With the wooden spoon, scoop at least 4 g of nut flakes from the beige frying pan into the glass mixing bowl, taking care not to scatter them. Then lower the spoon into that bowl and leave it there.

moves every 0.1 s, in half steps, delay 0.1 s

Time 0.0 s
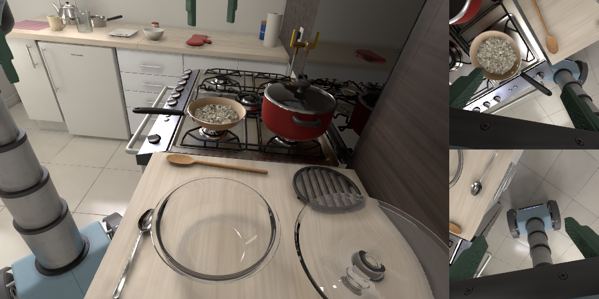C536 R422537317500600501426500432110e356493284 L494530414499600500426500433110e461499477

hold
R500504500 L500504500
R500514500e500514500 L500514500e500514500
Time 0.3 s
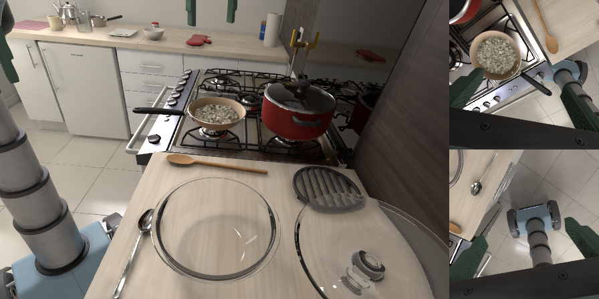C536 R422537317500600501426500432110e356493284 L494530414499600500426500433110e461499477

R500528500e500530500 L500528500e500528500
R500540500e500540500 L500540500e500538500
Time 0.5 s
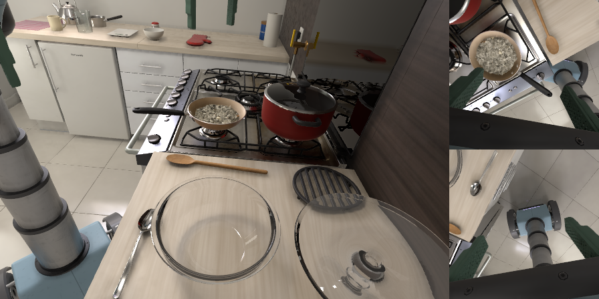C536 R422538317500600501426500432110e356494284 L494532414499600500426500433110e461501477

R500548500e500544500 L500548500e500544502
R500550500e500544500 L500548500e500546500
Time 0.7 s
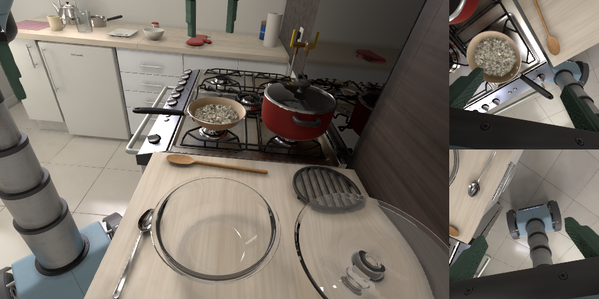C536 R422544317500600501426500432110e356498284 L494538415499600500426500433110e461505477

R500544500e500544500 L500544500e500544500
R500540500e500542500 L500542500e500540500
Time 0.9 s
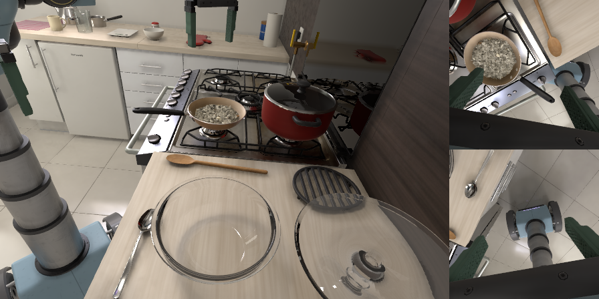C536 R422550317500600501426500432110e356503284 L494543415499600500426500433110e461510477

R500540500e500538500 L500538500e500538500
R500538500e500538500 L500538500e500538500
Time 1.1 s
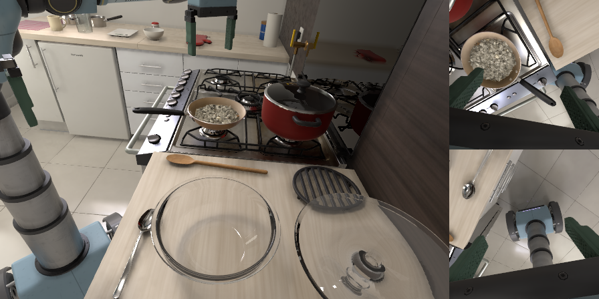C536 R422554317500600501426500432110e356508284 L494548415499600500426500433110e461515477

R500536500e500538500 L500538500e500538500
R500536500e500538500 L500536500e500538500
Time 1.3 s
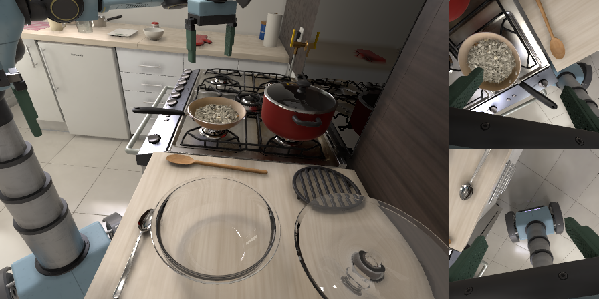C536 R422558317500600501426500432110e356512284 L494551415499600500426500433110e461519477

R500538500e500538500 L500536500e500538500
R500538500e500538500 L500538500e500538500
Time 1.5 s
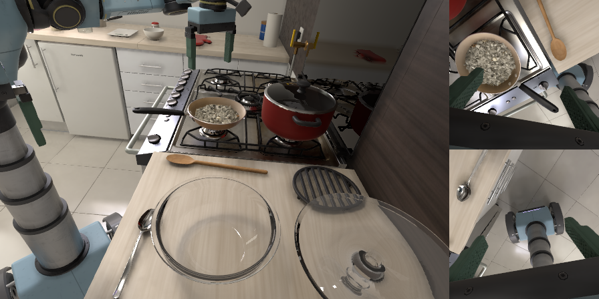C536 R422562317500600501426500432110e356517284 L494555415499600500426500433110e461523477

R500538500e500536500 L500538500e500538500
R500532500e500534502 L500532500e500536498
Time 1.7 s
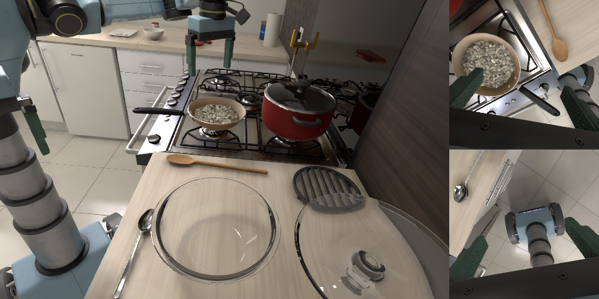C536 R422566317500600501426500432110e356521284 L494559415499600500426500433110e461527477

R500520500e500526502 L500520500e502528498
hold
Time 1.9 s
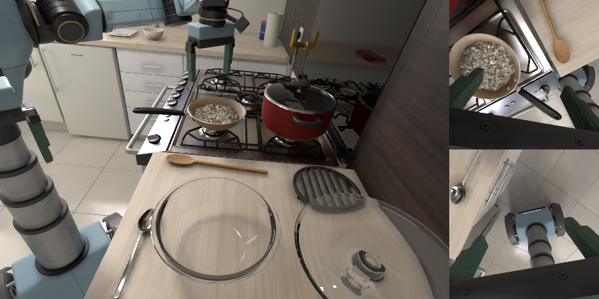C536 R422570317500600501426500432110e356525284 L494564415499600500426500433110e461532477

hold
hold
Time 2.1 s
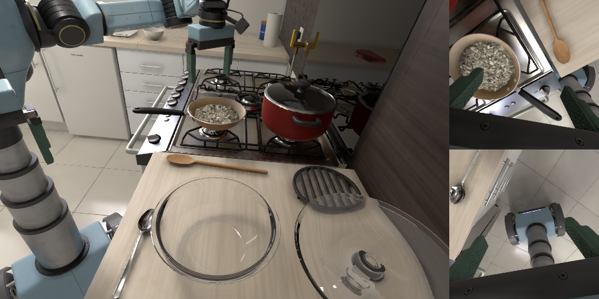C536 R422571317500600501426500432110e356526284 L494564415499600500426500433110e461533477

L500504500
hold
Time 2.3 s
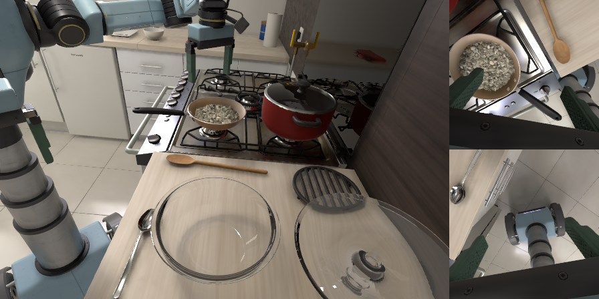C536 R422570317500600501426500432110e356526284 L494564414499600500426500433110e461533477

R498500500 L502504498500498500480
R490500497 L507514493500494500500
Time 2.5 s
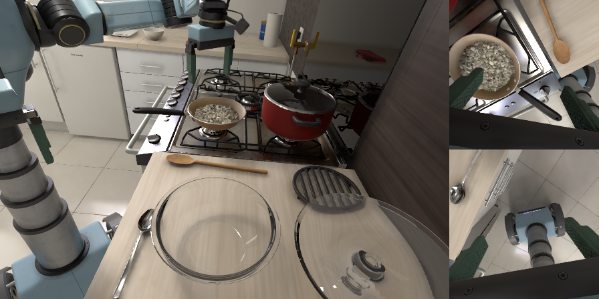C536 R422571317500600501426500432110e356526284 L494564414499600500426500433110e461533477

R479500493 L516528484502490502465
R463502489 L530548472503482504500e517484476
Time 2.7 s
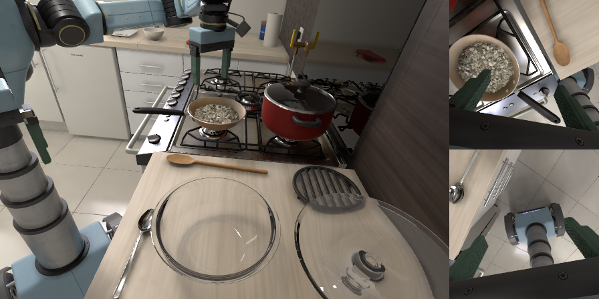C536 R421570317500600501426500432110e355526284 L494565414499600500427500431090e461533477

R449502485 L539564461503474506474e523482463
R436500482 L544576453503470506500e529482449
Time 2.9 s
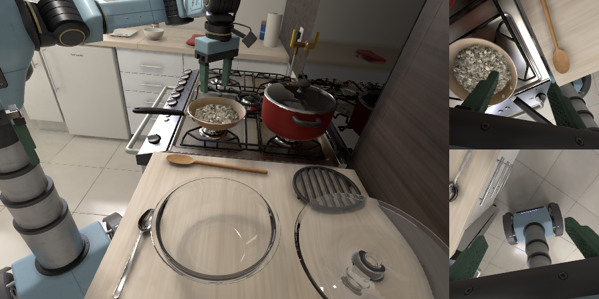C536 R417571316500600501426500432110e352526281 L497570411498600502431500427069e463530474

R432500481 L547576452501468506484e530486443
R438500482 L547574452501468506500e531492435
